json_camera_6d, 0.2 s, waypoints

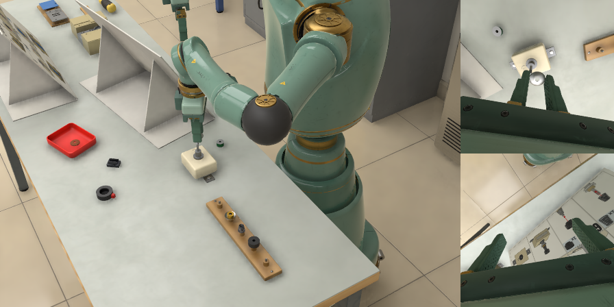R -137 -358 1728, 3 76 65, 16 64 -75, 110. L -77 -49 1468, 3 76 65, -5 65 -76, 25. Base. Camera 1032, -3 -76 -65
{"right": {"position": [-0.137, -0.358, 1.728], "rotation": [0.986, -0.132, 0.102, 0.163, 0.636, -0.754], "gripper": 0.110}, "left": {"position": [-0.077, -0.049, 1.468], "rotation": [0.998, 0.010, -0.064, -0.055, 0.647, -0.760], "gripper": 0.025}, "base": [0.000, 0.000, 0.000]}

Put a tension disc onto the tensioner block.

{"right": {"position": [-0.137, -0.358, 1.728], "rotation": [0.986, -0.132, 0.102, 0.163, 0.636, -0.755], "gripper": 0.110}, "left": {"position": [-0.081, -0.051, 1.483], "rotation": [0.998, 0.013, -0.061, -0.055, 0.651, -0.757], "gripper": 0.014}, "base": [0.000, 0.000, 0.000]}
